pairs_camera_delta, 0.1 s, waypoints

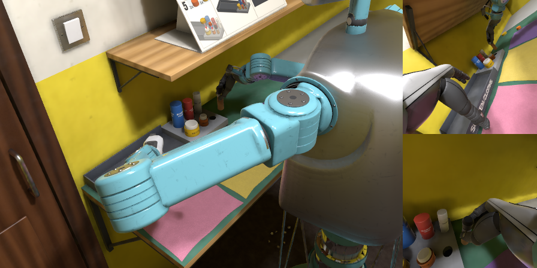R 69 -144 1367, -49 70 51, -7 -61 79, 16, tips 15 30 124, 21 61 126, 4 62 125. L -117 79 1079, 5 52 85, 12 84 -52, 96, tips 15 12 123, 21 -106 124, 4 -106 125. Base. Camera 813, -9 -80 -60

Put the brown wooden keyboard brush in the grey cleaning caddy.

R: position x=-23 y=+24 z=-20 rotation rx=-0.2 ry=-0.7 rz=+1.3 grip=-14 thumb thumb_x=+2 thumb_y=+14 thumb_z=-4 index index_x=-1 index_y=-10 index_z=-3 middle middle_x=+0 middle_y=-3 middle_z=-1 | L: position x=+0 y=+0 z=+0 rotation rx=+0.0 ry=-0.3 rz=-0.3 | base forward=+0 left=+0 turn_left=+0.0
